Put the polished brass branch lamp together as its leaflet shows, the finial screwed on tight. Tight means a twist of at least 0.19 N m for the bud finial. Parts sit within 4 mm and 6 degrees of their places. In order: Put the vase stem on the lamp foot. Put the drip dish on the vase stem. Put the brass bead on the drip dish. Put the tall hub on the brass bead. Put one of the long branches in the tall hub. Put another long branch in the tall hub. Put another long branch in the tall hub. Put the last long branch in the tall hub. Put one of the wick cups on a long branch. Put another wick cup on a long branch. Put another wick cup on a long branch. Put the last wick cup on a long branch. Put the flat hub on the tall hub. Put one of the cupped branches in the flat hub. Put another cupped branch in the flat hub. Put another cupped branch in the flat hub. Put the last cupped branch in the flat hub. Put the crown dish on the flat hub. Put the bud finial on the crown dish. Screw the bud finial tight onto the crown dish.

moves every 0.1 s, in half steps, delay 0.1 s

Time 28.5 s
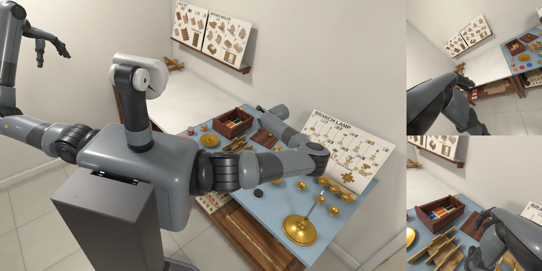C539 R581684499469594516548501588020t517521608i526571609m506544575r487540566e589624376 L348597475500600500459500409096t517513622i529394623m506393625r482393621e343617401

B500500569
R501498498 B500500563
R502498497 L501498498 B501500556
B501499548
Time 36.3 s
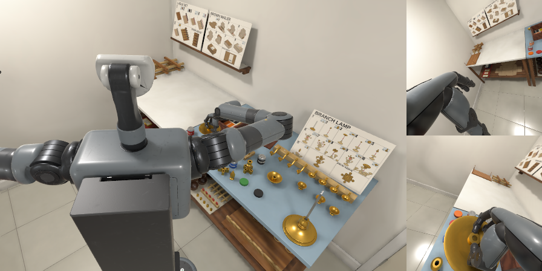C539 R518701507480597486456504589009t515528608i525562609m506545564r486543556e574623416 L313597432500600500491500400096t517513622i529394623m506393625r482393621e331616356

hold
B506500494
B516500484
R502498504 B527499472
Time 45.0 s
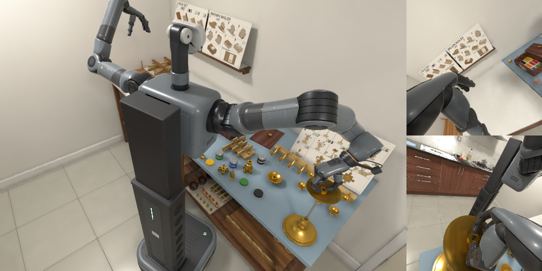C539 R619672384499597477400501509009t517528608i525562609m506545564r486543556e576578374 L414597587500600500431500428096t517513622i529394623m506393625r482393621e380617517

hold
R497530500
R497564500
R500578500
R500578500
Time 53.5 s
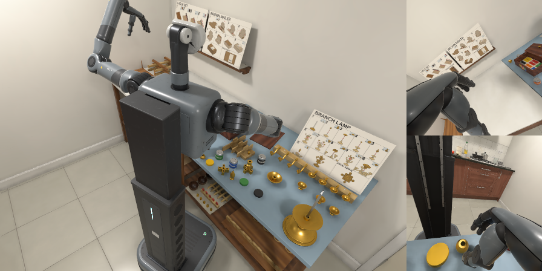C539 R509727497506593463401500485050t517514623i527580625m506580625r487540567e583654458 L413597587500600500431500428096t517513622i529394623m506393625r482393621e380617517

R503500500
hold
hold
hold
R501514483
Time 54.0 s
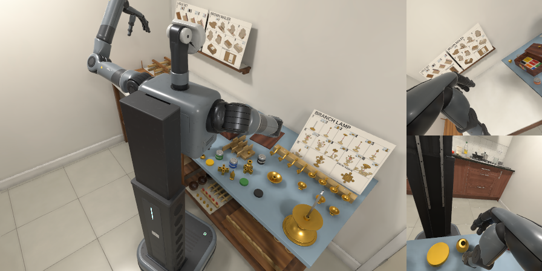C539 R509727497506593463401500485050t517514623i527580625m506580625r487540567e583654458 L413597587500600500431500428096t517513622i529394623m506393625r482393621e380617517

R502528471502498501500
R503532474
R501530486
R499528494
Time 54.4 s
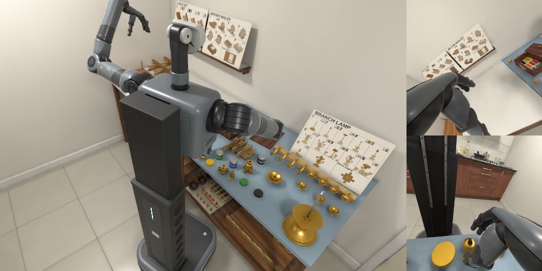C539 R509733493505593463401500485050t517514623i527580625m506580625r487540567e584656455 L413597587500600500431500428096t517513622i529394623m506393625r482393621e380617517

R498526499
R500516500
hold
hold
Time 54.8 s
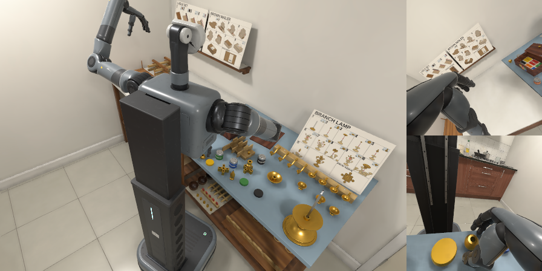C539 R509737492505593463401500484050t517514623i527580625m506580625r487540567e582658455 L413597587500600500431500428096t517513622i529394623m506393625r482393621e380617517

Rt500504500i500497500m500497500
Rt500509500i499492500m500491500
Rt500512500i499488500m500488500
Rt500511500i499488500m500488500
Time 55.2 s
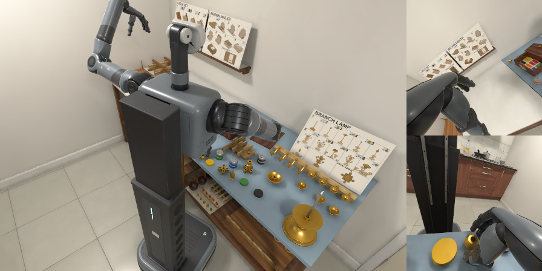C539 R509737492505593463401500484043t517517623i526576625m506576625r487540567e582658455 L413597587500600500431500428096t517513622i529394623m506393625r482393621e380617517

Rt500508500i499494500m500495500
Rt500498500i500499500m500500499
Rt501508498i500494498m500496498r500500499
Rt502518495i499489497m500491497r500500497
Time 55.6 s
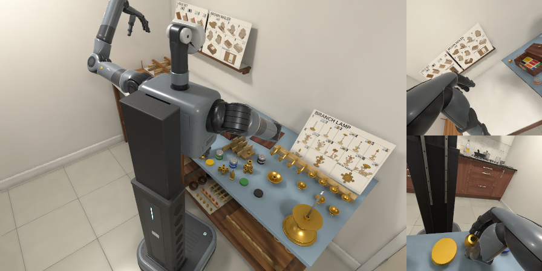C539 R509737492505593463401500485028t517524624i525568625m506568625r487540567e582658455 L413597587500600500431500428096t517513622i529394623m506393625r482393621e380617517

Rt502525492i499487496m500489496
Rr500500497
Rt503525492i499485496m500488496r500500497
Rr500500497
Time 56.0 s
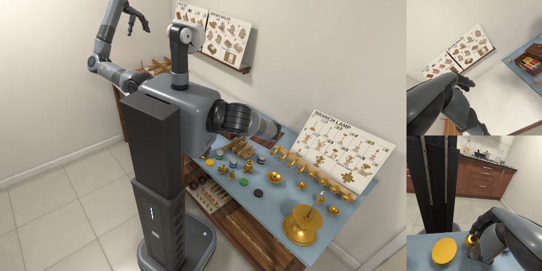C539 R509737492505593463401500485024t516526623i525567625m506566624r487540564e582658455 L413597587500600500431500428096t517513622i529394623m506393625r482393621e380617517

Rr500500497
R500498500t503524493i499486496m500489496r500500497
R500484500
R500466500t503525492r500501498
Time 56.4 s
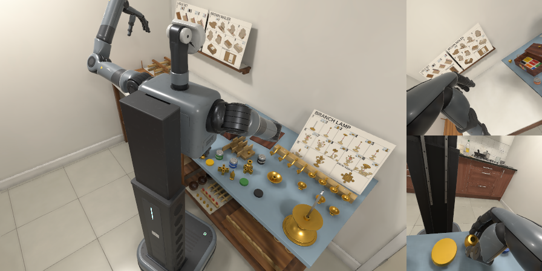C539 R509736492505593463401500485023t516526623i525566625m506565624r487540559e582658455 L413597587500600500431500428096t517513622i529394623m506393625r482393621e380617517

R500456500
R508452496
R542444479t504525492r500501499e544462473
R581436459e566446445
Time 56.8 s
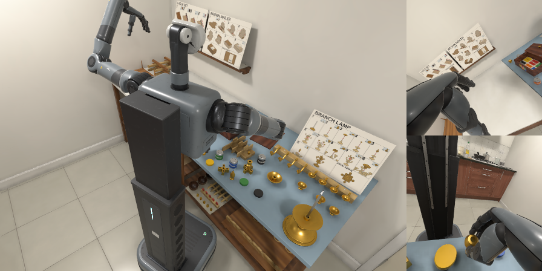C539 R511727492505593464401500484023t516526623i525566625m506566624r487541558e586655454 L413597587500600500431500428096t517513622i529394623m506393625r482393621e380617517

R605438448500502500500e572440422
R615444441498506499500e566438407
R618448437497514500500e557432392
R615448435497522500500e546422381
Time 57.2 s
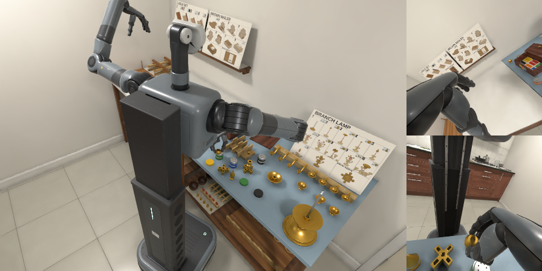C539 R533714480505593464401500488023t516526623i525566625m506565624r487542557e600642438 L414597587500600500431500428096t517513622i529394623m506393625r482393621e380617517

R610446431497528500500
R608442427498530499500
R605440422500530500500
R600438418499528502500
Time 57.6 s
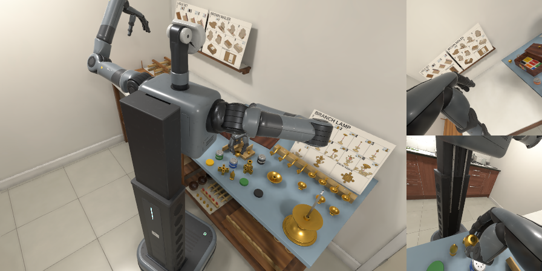C539 R556702464497593464400500509023t516526623i525566625m506565624r487542557e606624410 L414597587500600500431500428096t517513622i529394623m506393625r482393621e380617517

R592436415497528500500
R589434412497530500500
R586432410498530499500
R584432406498530499500
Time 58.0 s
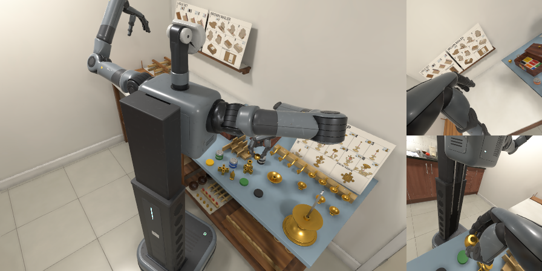C539 R576688446489593465405500530023t516526623i525566625m506565624r487542557e598600387 L414597587500600500431500428096t517513622i529394623m506393625r482393621e380617517

R585436404497528500500
R587440403499528502500e435448456
R587442403499528502500
R586444400499524502500
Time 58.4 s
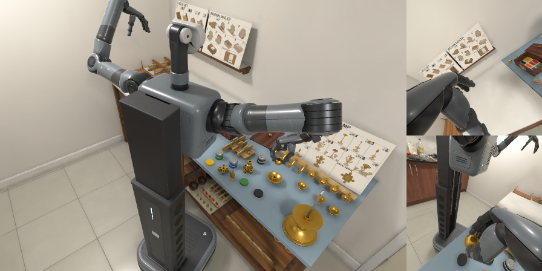C539 R591676428483593468412500547023t516526623i525566625m506565624r487542557e582584375 L413597587500600500431500428096t517513622i529394623m506393625r482393621e380617517

R588448398497516500500
R586452400
R584460403
R577470408
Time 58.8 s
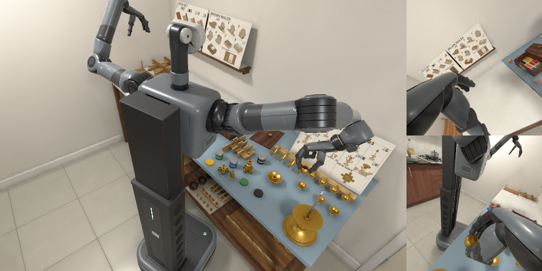C539 R611663403478593470419500558023t516526623i525566625m506565624r487542557e575579372 L413597587500600500431500428096t517513622i529394623m506393625r482393621e380617517

R562492427
R545510446
R525512471
hold
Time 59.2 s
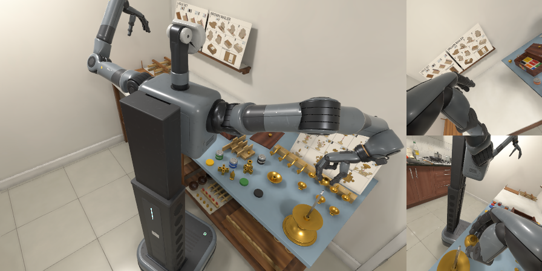C539 R622662389478593470419500558023t516526623i525566625m506565624r487542557e578582373 L414597587500600500431500428096t517513622i529394623m506393625r482393621e380617517

R500500500
hold
R498500496
R491506485498498496500
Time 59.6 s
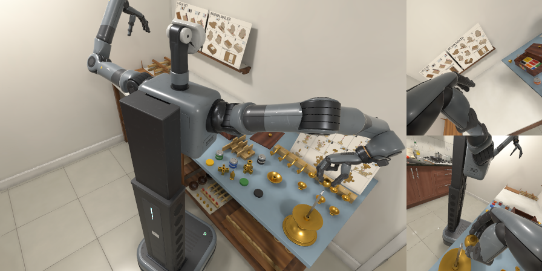C539 R623663388478593469419500558023t516526623i525566625m506565624r487542557e579583373 L413597587500600500431500428096t517513622i529394623m506393625r482393621e380617517

R484514475
R486518479497498498500
R493518489t505525492i499486495r500501499
R498520499
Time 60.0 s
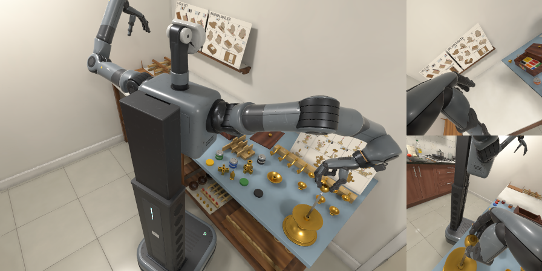C539 R620666384481593467418503557023t516526623i525566625m506565624r487542557e577581372 L413597587500600500431500428096t517513622i529394623m506393625r482393621e380617517

R502520501
R502516501
R500510500
R498506499
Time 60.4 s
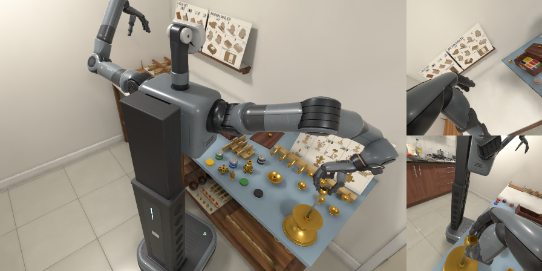C539 R620670384481592467418503557023t518526623i525566625m506565624r486543556e579582373 L414597587500600500431500428096t517513622i529394623m506393625r482393621e380617517

hold
R500502500
hold
hold
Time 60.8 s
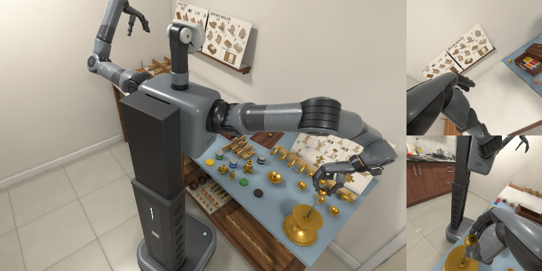C539 R620671384481593467418503557023t518526623i525566625m506565624r486543556e579582373 L413597587500600500431500428096t517513622i529394623m506393625r482393621e380617517

hold
hold
hold
R499534502
R500572500
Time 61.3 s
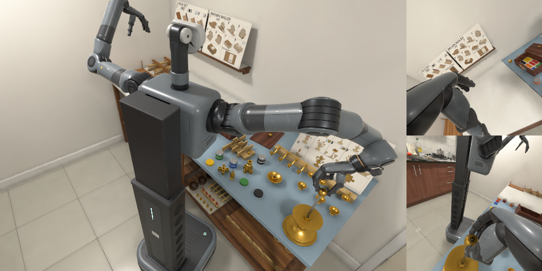C539 R620671384481593467418503557023t518526623i525566625m506565624r486543556e579583373 L413597587500600500431500428096t517513622i529394623m506393625r482393621e380617517

R500588500
R500586500t502525492i499486496
R500584500501500498500
R498584499
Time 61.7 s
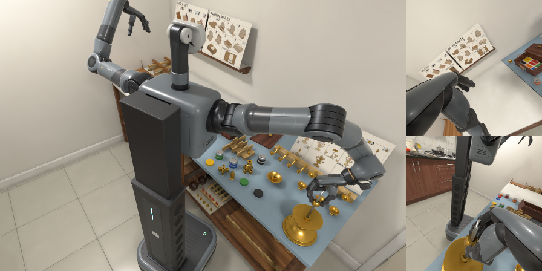C539 R620690384480592467418503557023t517526623i525566625m506565624r486543556e586589376 L414597587500600500431500428096t517513622i529394623m506393625r482393621e380617517

R498582499
R500576500
R500556500
R500534500
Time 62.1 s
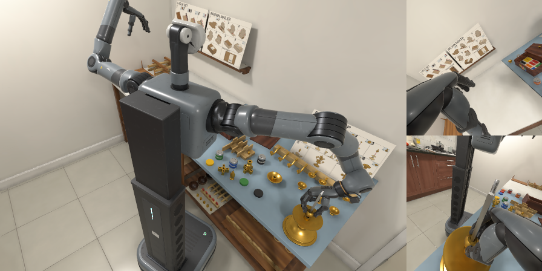C539 R620706384480593468418503557023t517526623i525566625m506565624r486543556e593598380 L413597587500600500431500428096t517513622i529394623m506393625r482393621e380617517

hold
R497506500
hold
R500506500
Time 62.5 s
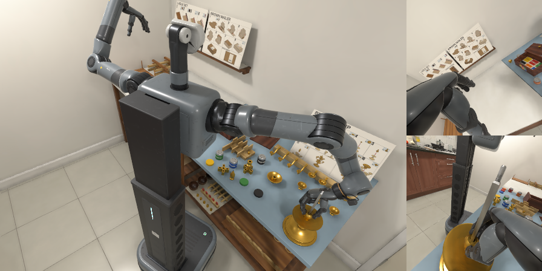C539 R620710384481593468418503557023t517525623i525566625m506564624r486543556e595601381 L413597587500600500431500428096t517513622i529394623m506393625r482393621e380617517

R503502500
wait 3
R500500500
hold
hold
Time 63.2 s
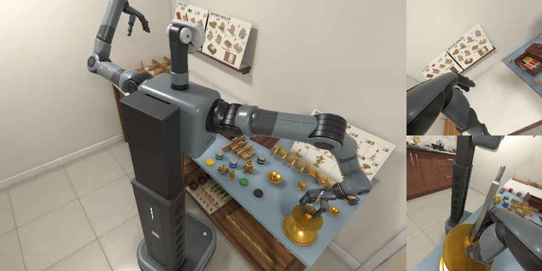C539 R620709384481593468418503557023t517526623i525566625m506565624r486543556e595601381 L413597587500600500431500428096t517513622i529394623m506393625r482393621e380617517

hold
hold
R500500500
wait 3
Rt501515496i499492498m500495498
Rt500501500i500499500m500499500
Rt500499500i500501500m500501500
Rt500499500i500502500m500502500
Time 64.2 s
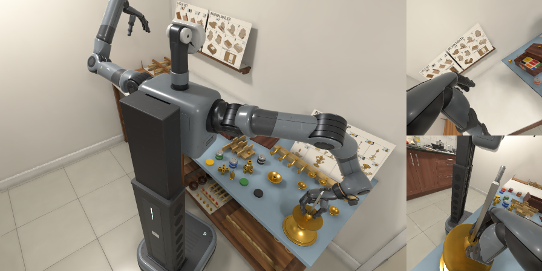C539 R620709384481593468418503557024t517525624i525566625m506565624r486543556e595600381 L413597587500600500431500428096t517513622i529394623m506393625r482393621e380617517

Rt500499500i500502500m500502500
Rt500498500i500502500m500503500
Rt500493500i501507500m500508500r500499503
Rt500492500i501508500m500509500r500497506
Rt500495500r500498507
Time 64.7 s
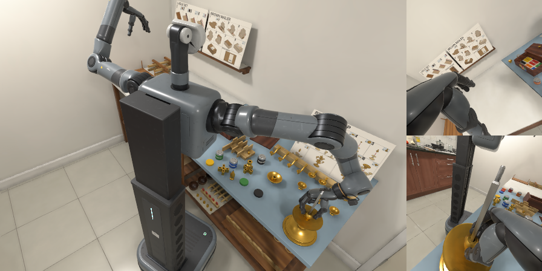C539 R620709384481593468418503557033t517521624i526571625m506570625r486543557e595600381 L414597587500600500431500428096t517513622i529394623m506393625r482393621e380617517

Rt500499500r500499506
Rr500500505
hold
hold
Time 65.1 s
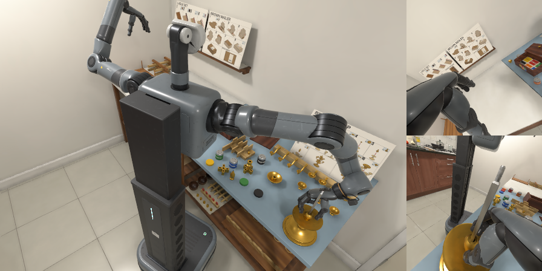C539 R620709384481593468418503557044t517516624i526577625m506577625r487540565e595600381 L413597587500600500431500428096t517513622i529394623m506393625r482393621e380617517

hold
R506490512
R513478526
R516470531
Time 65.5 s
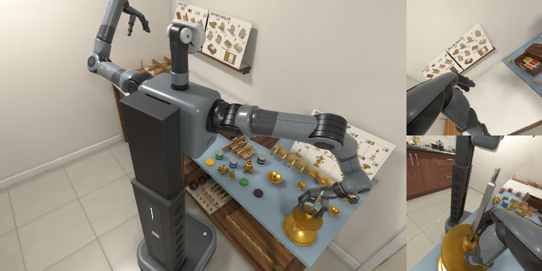C539 R621708386481593468418503557044t517516624i526577625m506577625r487541566e595600381 L414597587500600500431500428096t517513622i529394623m506393625r482393621e380617517

R516466531t500499500i500501500m500501500
R516464531
R513468536500502500500m500501500
R487478569499508502500
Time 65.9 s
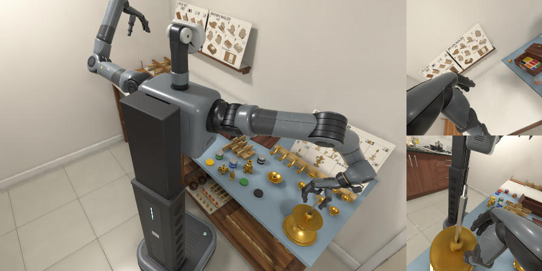C539 R625701393481593468418503557045t517516624i526577625m506578625r487541566e594598381 L413597587500600500431500428096t517513622i529394623m506393625r482393621e380617517

R456490601498514503500
R437502616496520505500
R427512616498526506500
R425518614498528506500
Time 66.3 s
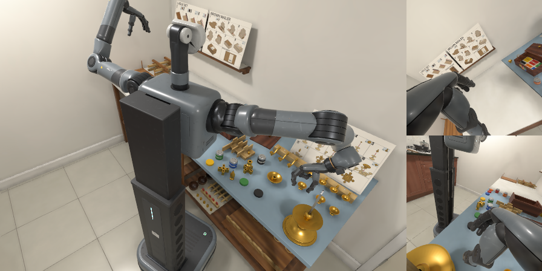C539 R615699414475591468425503566046t517516624i526578625m506578625r487541566e594597381 L413597587500600500431500428096t517513622i529394623m506393625r482393621e380617517

R427520613498528506500
R427522613498528506500
R428524614499528507500
R427526616499528507500
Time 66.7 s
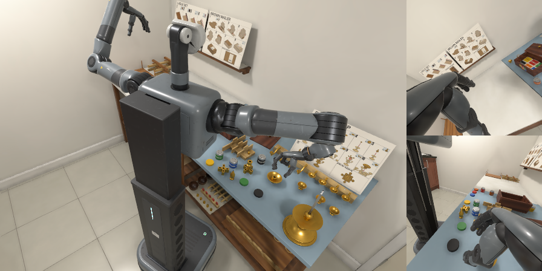C539 R599704439465589472440502580046t517516624i526578625m506578625r487541566e596600384 L414597587500600500431500428096t517513622i529394623m506393625r482393621e380617517

R427526613498528506500
R431528604499528504500
R439534594501526506500e520534536
R454542571502518504500e519536540
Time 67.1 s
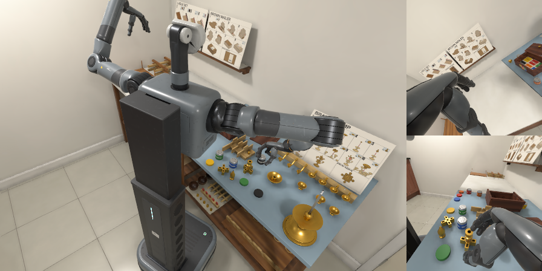C539 R584709463456587478457501590046t517516624i526578625m506578625r487541566e600607390 L413597587500600500431500428096t517513622i529394623m506393625r482393621e380617517

R471548546502512501500
R487534520
R496512505
hold
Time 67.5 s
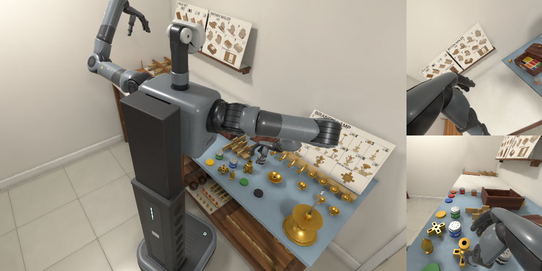C539 R579717471453586482464500593046t517516624i526578625m506578625r487541566e604614397 L414597587500600500431500428096t517513622i529394623m506393625r482393621e380617517

hold
hold
hold
R484512495
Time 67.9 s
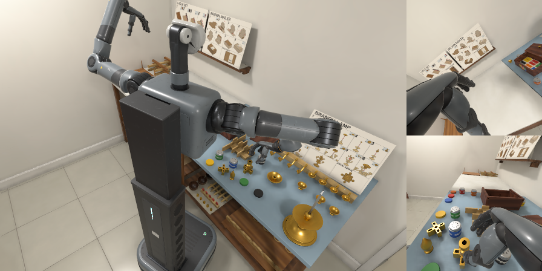C539 R579717471453587482464500593046t517516624i526578625m506578625r487541566e604614397 L413597587500600500431500428096t517513622i529394623m506393625r482393621e380617517

R467524490499500502500
R473530492
R488530496
R497530500
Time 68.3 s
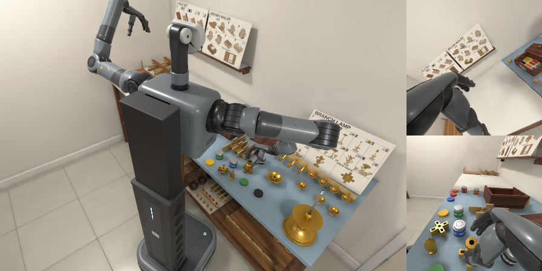C539 R574722470453586482464500593046t517516624i526578625m506578625r487541566e604616397 L413597587500600500431500428096t517513622i529394623m506393625r482393621e380617517

R500532500
R500532500
R500528500
R500518500
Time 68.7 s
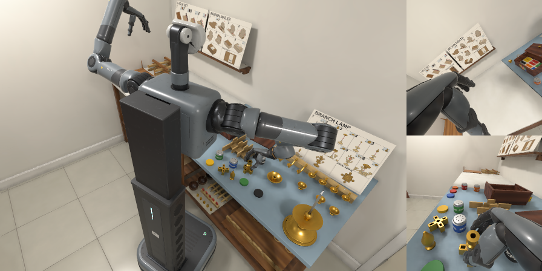C539 R574729470453586482464500593046t517516624i526578625m506578625r487541566e605621400 L414597587500600500431500428096t517513622i529394623m506393625r482393621e380617517

hold
hold
Rt500503500i500496500m500497500
Rt500505500i499494500m500495500
Rt500505500i499494500m500495500
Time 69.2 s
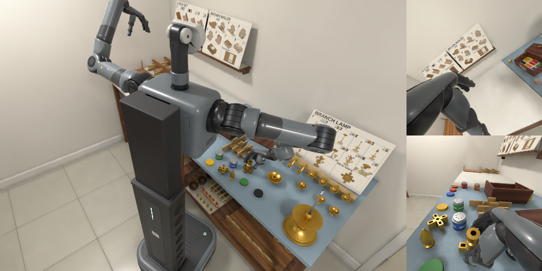C539 R574730470453586482464500593044t517516624i526577625m506577625r487541566e605623400 L413597587500600500431500428096t517513622i529394623m506393625r482393621e380617517

Rt500505500i499494500m500495500
Rt500504500i499493500m500495500
Rt500504500i499493500m500495500
Rt500505500i499493500m500495500
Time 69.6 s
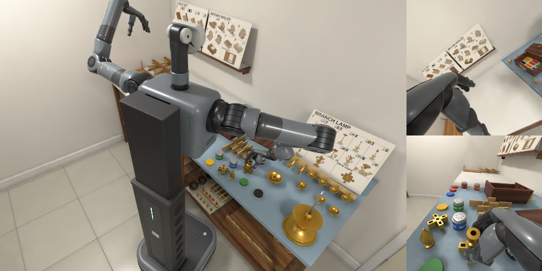C539 R574730470453586482464500593031t517522624i525568625m506570625r487541566e605623400 L413597587500600500431500428096t517513622i529394623m506393625r482393621e380617517

Rt500505500i499493500m500495500
Rt500505500i500497499m500495500
Rt500500499m500495500
Ri500499499m500495500
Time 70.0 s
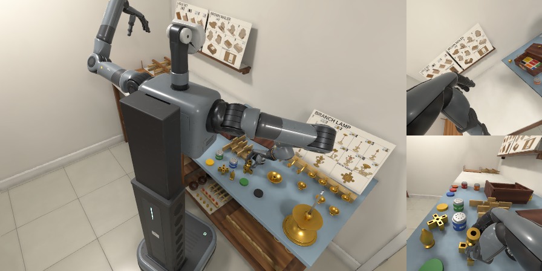C539 R574730470453586482464500593021t516526624i525563626m506564625r487541566e605623400 L413597587500600500431500428096t517513622i529394623m506393625r482393621e380617517

Rt501508499i500495499m500498499
Rt502522495i499489497m500493497r500500498
Rt503527492i499486496m500490495r500500497
Ri499486495r500500497
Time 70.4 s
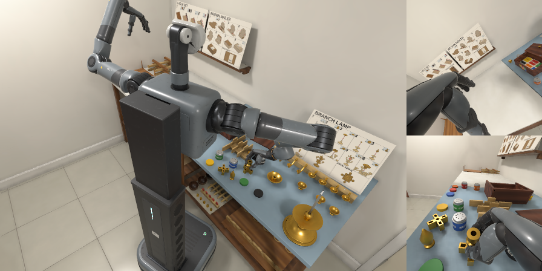C539 R574730470453586482464500593019t517527624i525562625m506562625r487541566e605623400 L413597587500600500431500428096t517513622i529394623m506393625r482393621e380617517

Rt503525492m500489495r500500497
Ri499486495r500500497
Rr500500497
hold
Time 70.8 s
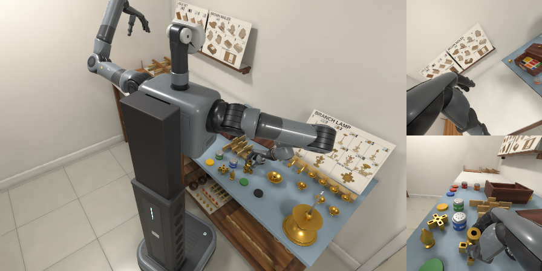C539 R574730470453586482464500593017t516528624i525561625m506562624r487541561e605623400 L413597587500600500431500428096t517513622i529394623m506393625r482393621e380617517

R500496500r500501497
R500482500
R500468500t503527491i499485495m500488495r500501498
R500460500t504530489i499484494m500487494r500501498
R502452504500498500500t505533487i499482493m500485493
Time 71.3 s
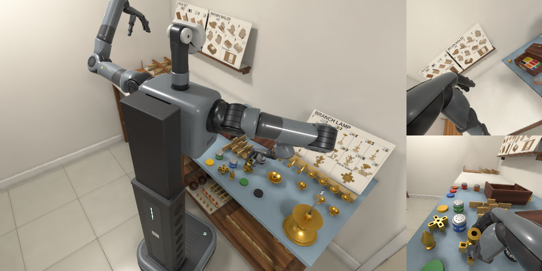C539 R574727470453586482464500593017t516528624i525561625m506562625r487542558e604620399 L414597587500600500431500428096t517513622i529394623m506393625r482393621e380617517

R512442530500488500500t505534486m500484492r500501499e504480514
R526434561500474500500e509490540
R538438591499464502500e513514571
R545444604499458502500e513530594
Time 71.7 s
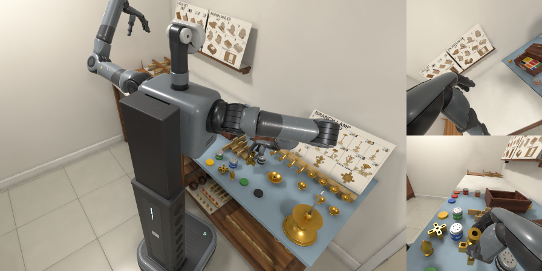C539 R577716476455587478455500590017t516529624i525561625m506562625r486543556e605616401 L413596587500600500431500428096t517513622i529394623m506393625r482393621e380617517

R550440595500458500500e506528599
R550434572500462500500e500512587
R545436543500468500500
R535444523500476500500
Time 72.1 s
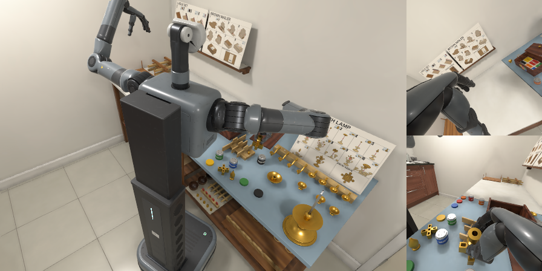C539 R588703495463586465431500572017t515529623i525561625m506562625r486543556e607621421 L414597588500600500431500428096t517513622i529394623m506393625r482393621e380617517

R521466509500486500500
R508488503
hold
hold
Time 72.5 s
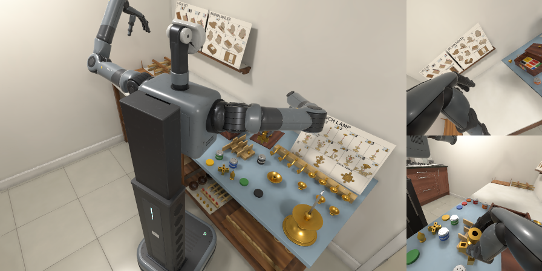C539 R593696497467586461423500563017t515529623i525561625m506562625r486543556e607621427 L413597587500600500431500428096t517513622i529394623m506393625r482393621e380617517

hold
Rt507533486i498481493
R498496499
hold
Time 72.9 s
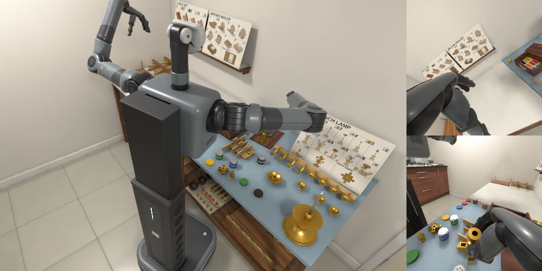C539 R593696498467586461423500564017t516529623i525562625m506562625r486543556e607621427 L414597587500600500431500428096t517513622i529394623m506393625r482393621e380617517

R498498499
hold
hold
hold
B500500497
